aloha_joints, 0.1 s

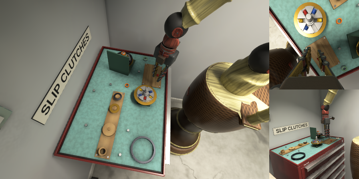R joints -14 -3 33 114 1 35 -57, 434 103 85, 0 1 -100, 94 -33 0, 22. Torso joints 310. Camera 452 542 609, 11 -51 -85, -94 -33 8
[-0.243, -0.049, 0.572, 1.994, 0.014, 0.619, -0.999, 0.17, 0.310]

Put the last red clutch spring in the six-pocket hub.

[-0.173, -0.050, 0.581, 2.004, 0.010, 0.607, -1.232, 0.17, 0.310]
